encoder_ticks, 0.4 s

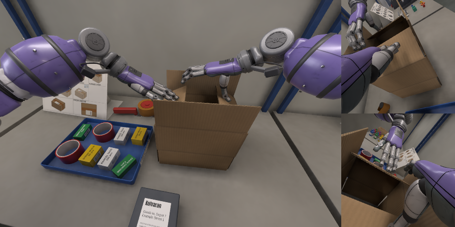R joints 113 46 -79 82 124 -58 -47, 576 -102 259, 8 28 -96, 25 92 29, 96, tips 15 -37 105, 21 129 107, 4 131 108, -13 131 104. L joints 108 42 -71 86 109 -74 -44, 536 99 227, 1 -4 -100, -8 100 -4, 31, tips 56 -104 75, 27 -143 97, 3 -156 99, -18 -145 97. Torso joints 434. Base. Head 2 40. Camera 169 3 506, 77 2 -64, 3 -100 0
3335,2572,1150,2979,3457,1384,1509,96,15,-37,105,21,129,107,4,131,108,-13,131,104,3275,2520,1245,3022,3293,1202,1552,31,56,-104,75,27,-143,97,3,-156,99,-18,-145,97,434,0,0,2048,2067,2503

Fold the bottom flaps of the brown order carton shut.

3385,2499,1033,2944,3356,1343,1578,96,16,-37,107,21,129,107,4,131,108,-13,131,104,3263,2526,1230,3042,3269,1210,1561,30,56,-104,75,27,-143,97,5,-154,102,-18,-145,97,432,0,0,2048,2067,2503
